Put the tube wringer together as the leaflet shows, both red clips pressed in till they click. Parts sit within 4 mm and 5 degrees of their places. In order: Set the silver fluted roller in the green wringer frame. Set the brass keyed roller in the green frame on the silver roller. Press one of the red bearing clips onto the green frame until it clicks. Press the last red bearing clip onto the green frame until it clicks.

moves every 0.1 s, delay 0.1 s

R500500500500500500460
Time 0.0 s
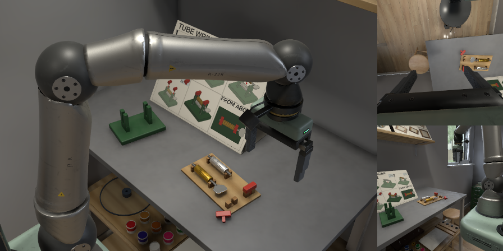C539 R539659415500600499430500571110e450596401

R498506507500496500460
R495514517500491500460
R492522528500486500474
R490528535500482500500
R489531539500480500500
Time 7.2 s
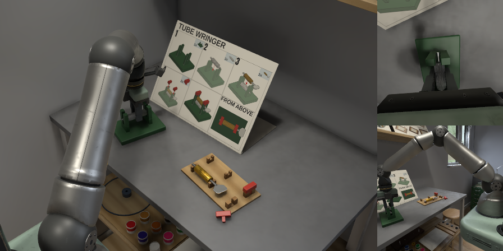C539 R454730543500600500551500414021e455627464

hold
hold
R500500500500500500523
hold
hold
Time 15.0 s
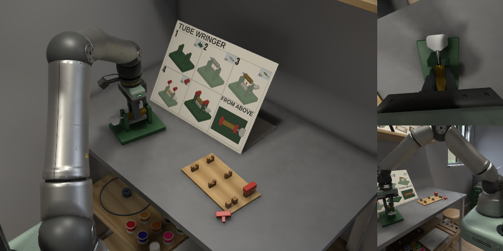C539 R452727542500600500449500586021e433624465

hold
R500500500499500500523
hold
R500500500500500500500
hold
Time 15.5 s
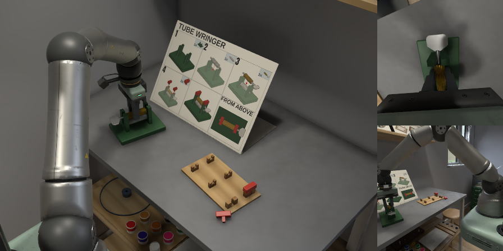C539 R452727542500600500449500586021e432624465

hold
hold
hold
hold
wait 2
R501487499500500500514
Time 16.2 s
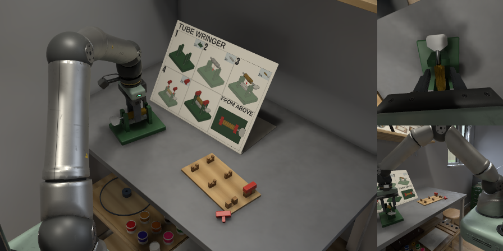C539 R452727542500600500449500586044e433624465

R505474496500502500500
R517471485500507500500
R530477475500512500500
R537484471500515500500
R537490470500517500500
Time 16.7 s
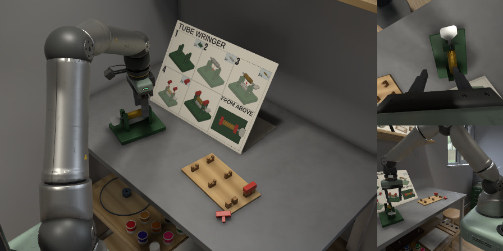C539 R461715534500600500461500592058e435617458

R538493469500518500500
R538494469500518500500e507490486
R538496469499519500500e507492489
R538498469499519500500e509493490
R539499469500518500500e510494490
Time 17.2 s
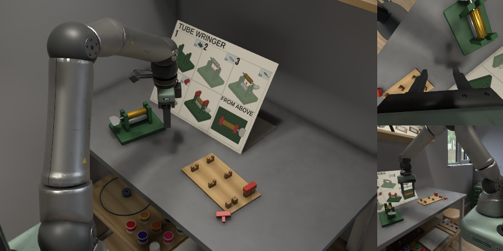C539 R482712517500600500495500600058e440611449

R538499469500518500500
R538500469500518500500
R538501469500518500500
R538502469500518500500
R538503469499518500500
